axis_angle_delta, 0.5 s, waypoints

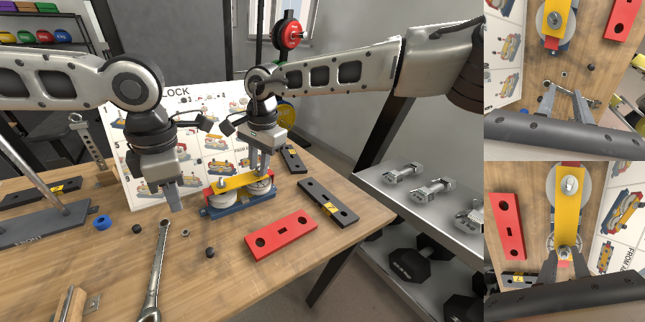R 490 -46 97, 0 0 -100, 74 67 0, 26. L 363 129 122, 0 0 -100, -91 -42 0, 30. Base. Head 0 36. Camera 128 -1 379, 81 0 -58, -1 -100 0

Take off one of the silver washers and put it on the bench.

right position: 0.0 0.0 0.0; rotation: 0.00 -0.01 -1.00 18.1; gripper: 0.0
left position: 0.0 0.0 0.0
base: 0.0 0.0 0.0
head: 0.1 -0.1
